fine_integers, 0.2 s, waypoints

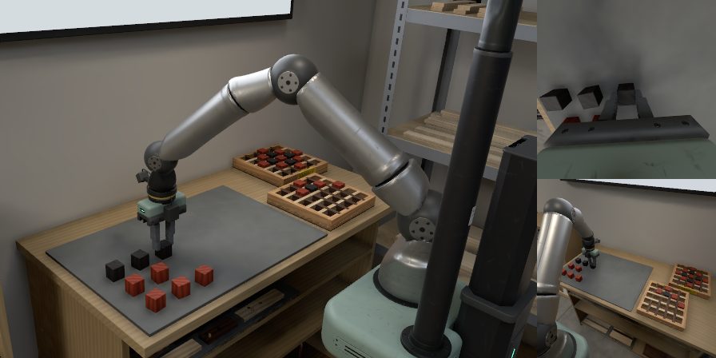R 580 241 847, 0 0 -100, 1 -100 0, 30. Camera -338 930 1530, 60 -69 -40, -74 -67 6
58012,24075,84709,31409,109,-2,2971

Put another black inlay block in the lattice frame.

58012,24072,84748,31391,298,35,47
